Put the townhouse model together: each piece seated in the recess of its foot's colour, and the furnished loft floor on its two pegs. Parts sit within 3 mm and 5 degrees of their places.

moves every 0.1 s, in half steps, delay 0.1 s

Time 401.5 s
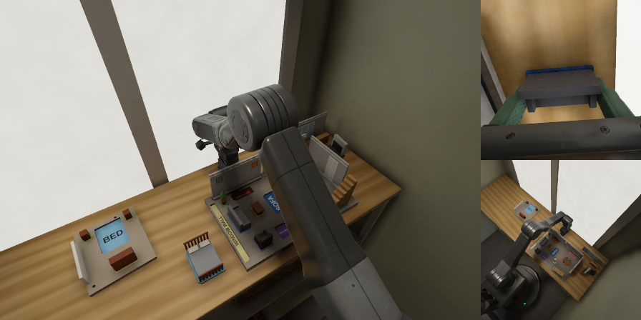C544 R485679419499600500455500589079e509569347

hold
hold
R501500498500500500490
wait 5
R501472498
R501442498500502500500
R504404497500508500500
R508382493500516500500
R515372485500528500500
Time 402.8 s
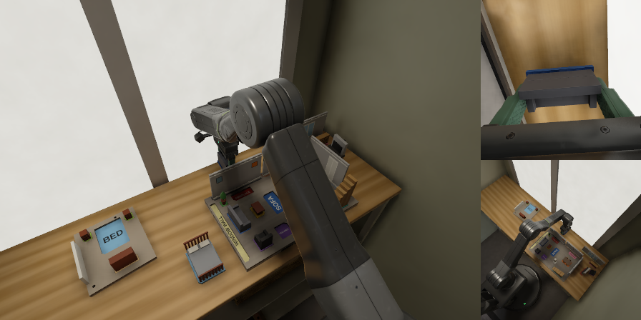C544 R485668419500600500457500590079e511563343

R520384479500542500500
R528406474500556500500
R532428470500566500500
R533452468498572499500
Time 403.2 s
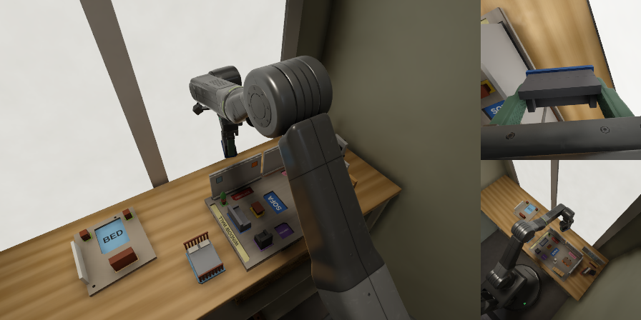C544 R489644416499600501486499599079e517550334

R534470466498574499500
R536486467500574500500
R537494465500576500500
R537504465500576500500
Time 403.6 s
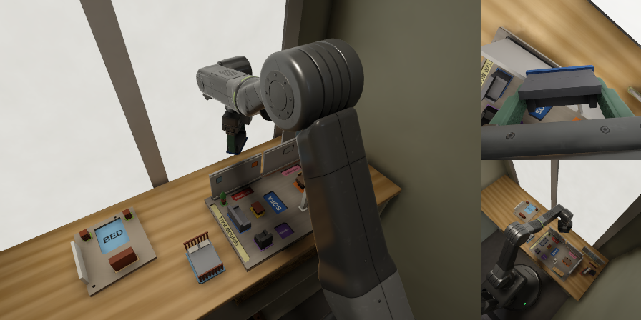C544 R496636409500600501538500592079e522542327

R536510467500576500500
R536512467500574500500
R534512466498574499500
R535512464500576500500
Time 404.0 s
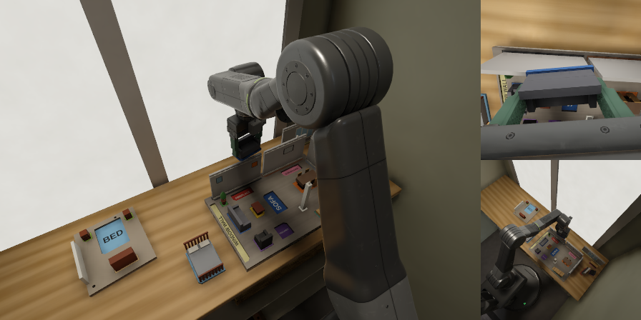C544 R504638402500600501582500558079e527537322

R537512465500576500500
R537510465500576500500
R536512467498576499500
R534512466498576499500
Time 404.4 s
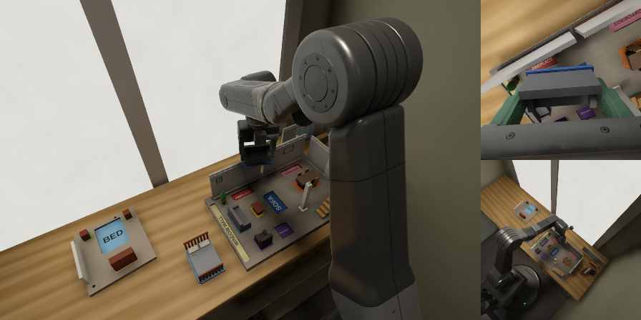C544 R511640395500600501600500506079e531534318

R536514467500574500500
R537514465501574498500
R536520467501574498500
R533542468500572500500
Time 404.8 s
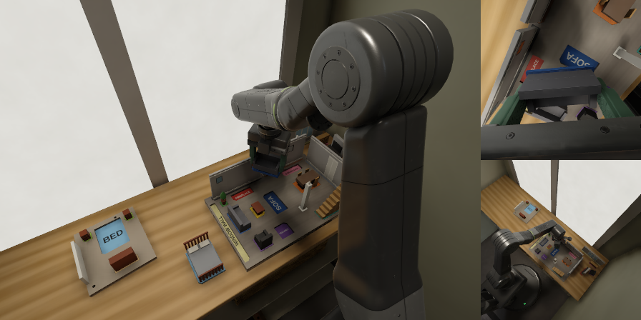C544 R519643388501600500588499452079e534531314

R529568470500566500500
R523596478500550500500
R515612485500532500500
R508598493500516500500
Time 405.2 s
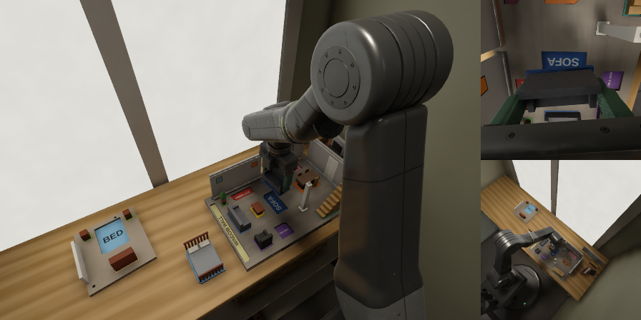C544 R525656382501600500557499418079e534533317

R502568496
R501534498
hold
R501500498
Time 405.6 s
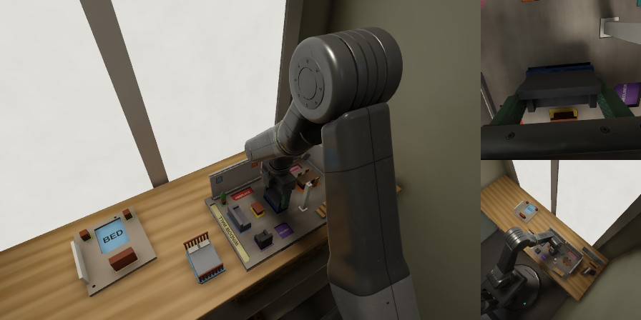C544 R526672381501600499551499414079e531539327

hold
hold
R498504499
R498508499
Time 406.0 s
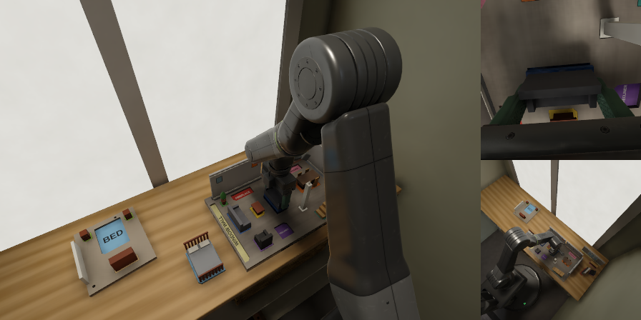C544 R526672381501600500551499414079e531539326

R500510500
R500508500
R500508500
R501508498
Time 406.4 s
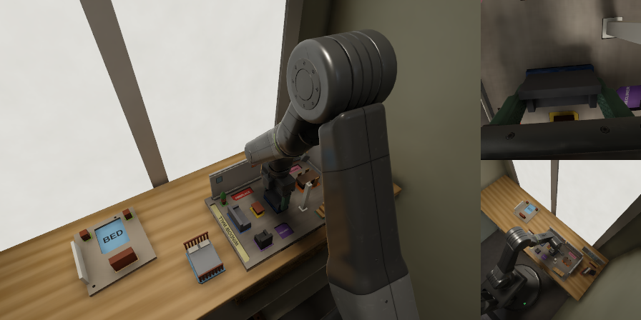C544 R526674381501600499551499414079e530540328

R501510498
R501510498
R498508499
R501506498
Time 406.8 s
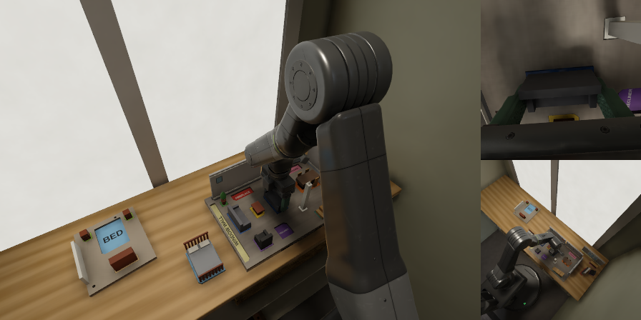C544 R526676381501600500551499414079e530541329

R501504498
hold
hold
R500502500500502500510
R500502500500502500508
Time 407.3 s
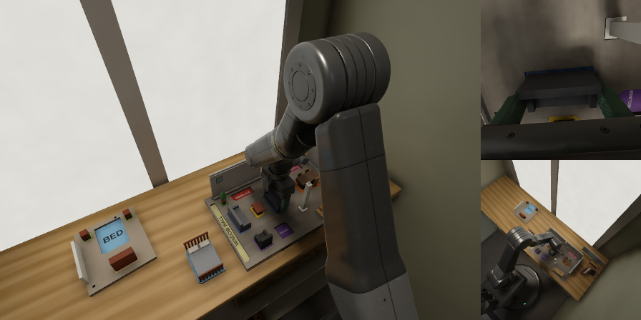C544 R526676381501600500551499414079e530541329

R501502498500500500500
hold
hold
R500500500
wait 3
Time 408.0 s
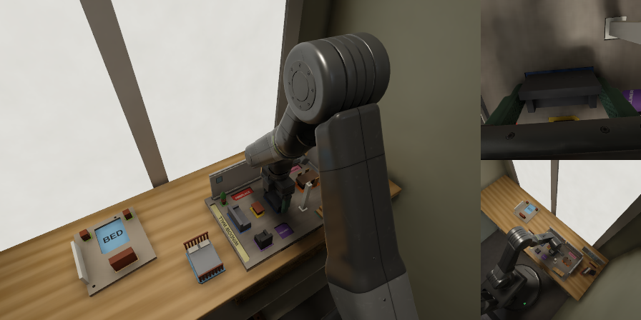C544 R526676381501600500551499414087e530541329

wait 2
R499470497
R500436500
R504398502
R513376509500500500503
R535374528500502500500
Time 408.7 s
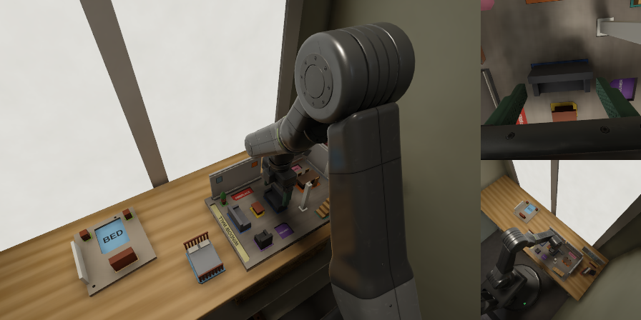C544 R526664381501600500551499414087e533535321

R560396548500504500500
R586434569500506500500
R601468583500506500500
R610496591498508499500
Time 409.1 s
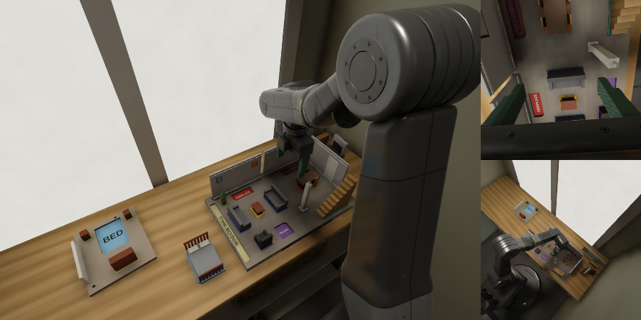C544 R538641391500600500548500412090e542530315

R612508592500508500500
R612512592500506500500
R611512589501506498500
R609514588501508498500
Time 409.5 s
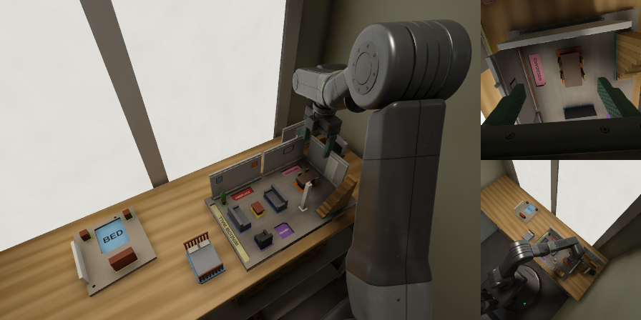C544 R561641410500600499544499410090e551538330

R604516585503508499500
R582522567
R554524543
R525516520500502500500
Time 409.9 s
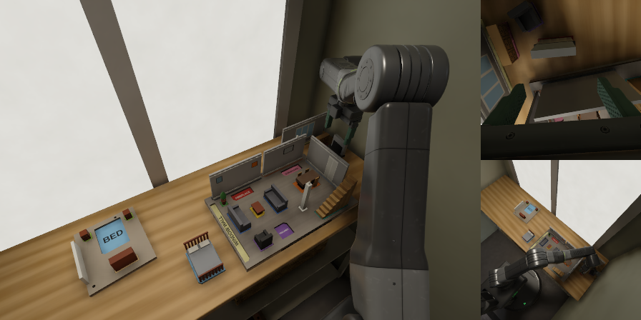C544 R583645428500600499539500408090e560551345

hold
hold
hold
hold
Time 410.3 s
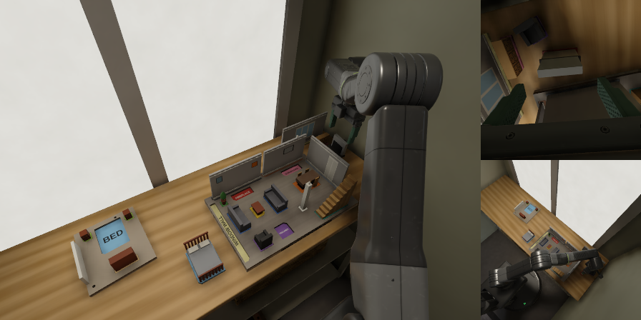C544 R586647431500600499539499408090e562554348

hold
hold
R496500498
hold
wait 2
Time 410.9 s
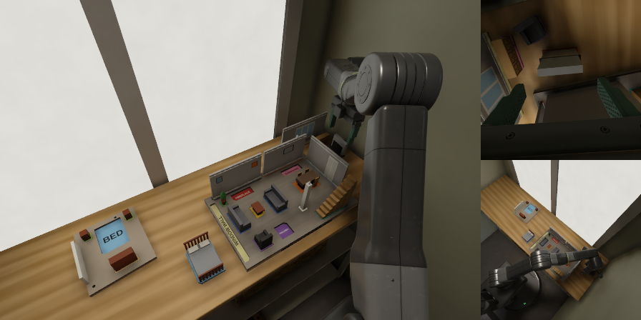C544 R586647430500600499539499408090e562554348

R504518500
R508538502
R512560502
R512568502503498499500
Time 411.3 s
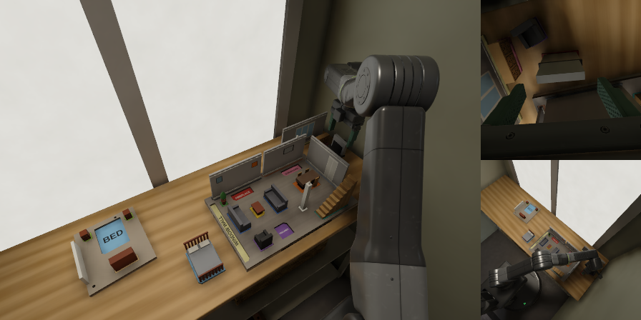C544 R587652431500600499539499408090e563556349

R510562503
R504546500
R501524498
R501508498
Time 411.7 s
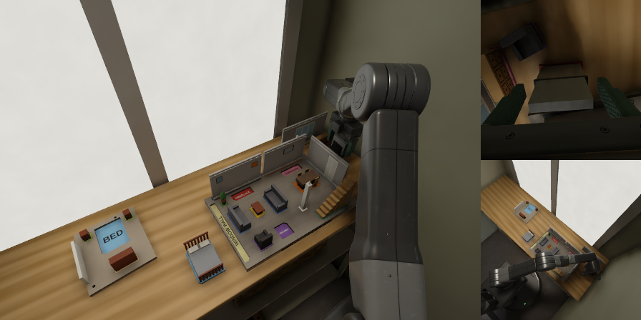C544 R589664431500600500539500408090e564561353

hold
R498500499500500500466
hold
hold
hold
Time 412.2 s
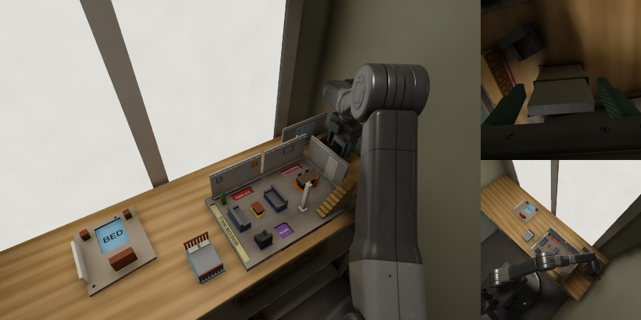C544 R589664432500600500539500408090e564562354

hold
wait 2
R501500498500500500491
hold
hold
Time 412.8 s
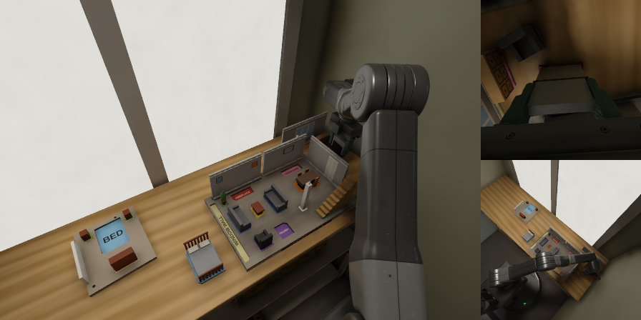C544 R589664432500600500539500408063e564562354

hold
R499470497
R497436496
R489396494500496500500
R481376490500490500500
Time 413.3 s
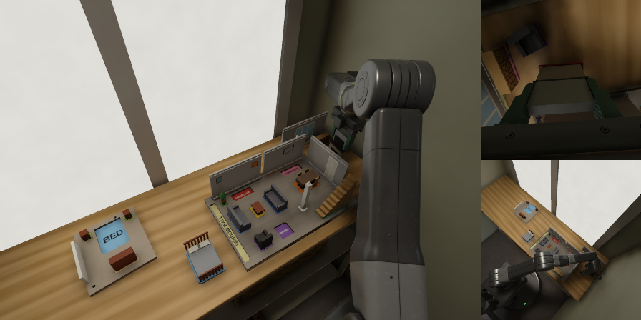C544 R588655431500600500540500408063e564559352

R462368482500480500500
R443382472500470500500
R420412464500458500500
R404440455500448500500
